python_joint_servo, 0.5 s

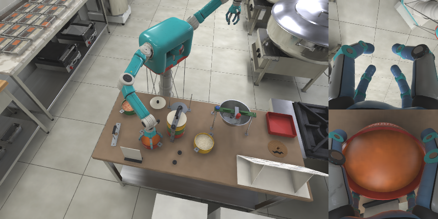R joints 67 81 -87 65 107 -70 31, 463 -606 50, 0 0 -100, 80 -60 0, 126, tips 0 -73 122, 75 0 121, 0 75 121, -75 0 121. L joints 135 90 -92 100 -51 115 -47, 327 367 448, 0 0 -100, 1 -100 0, 42, tips 0 28 123, 28 0 123, 0 -28 123, -28 0 123. Torso joints 506. Base. Camera 947 -955 1201, -42 41 -81, 70 71 0
right.servo_j([1.173, 1.415, -1.516, 1.127, 1.867, -1.222, 0.545])
right.gripper.move(0.126)
right.move_thumb(0.000, -0.073, 0.122)
right.move_index(0.075, 0.000, 0.121)
right.move_middle(0.000, 0.075, 0.121)
right.move_ring(-0.075, 0.000, 0.121)
left.servo_j([2.350, 1.564, -1.608, 1.744, -0.896, 2.012, -0.812])
left.gripper.move(0.042)
left.move_thumb(0.000, 0.028, 0.123)
left.move_index(0.028, 0.000, 0.123)
left.move_middle(0.000, -0.028, 0.123)
left.move_ring(-0.028, 0.000, 0.123)
torso.move(0.506)
base.move(0.000, 0.000, 0.000)

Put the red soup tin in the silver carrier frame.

right.gripper.move(0.112)
right.move_thumb(0.000, -0.065, 0.124)
right.move_index(0.049, 0.000, 0.127)
right.move_middle(0.000, 0.049, 0.127)
right.move_ring(-0.049, 0.000, 0.127)
left.move_thumb(0.000, 0.027, 0.123)
left.move_index(0.027, 0.000, 0.123)
left.move_middle(0.000, -0.027, 0.123)
left.move_ring(-0.027, 0.000, 0.123)
